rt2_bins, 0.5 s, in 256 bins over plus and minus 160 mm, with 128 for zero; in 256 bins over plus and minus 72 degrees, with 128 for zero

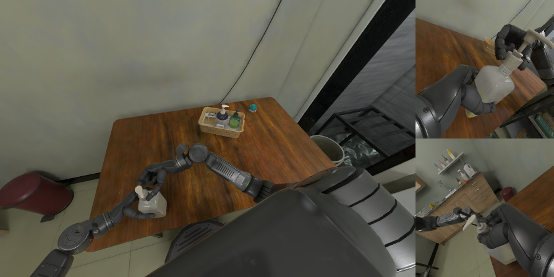R 290 76 187, -58 74 -33, 79 61 -2, 13, tips 14 28 124, 15 68 125, 6 45 62, -10 43 55, -22 42 51. L 288 78 80, -38 -82 -42, -90 43 -1, 60, tips 15 -7 124, 21 -83 125, 4 -82 125, -12 -82 121, -27 -79 109. Base. Head -28 50. Camera 68 -35 657, 55 -30 -78, -47 -88 1

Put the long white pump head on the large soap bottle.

0 126 128 125 128 126 129 255 128 128 128 128 128 128 128 128 128 128 128 128 128 128 128 128 128 128 128 128 128 135 128 128 128 128 128 128 128 128 128 128 128 128 128 128 128 128 128 128 128 128
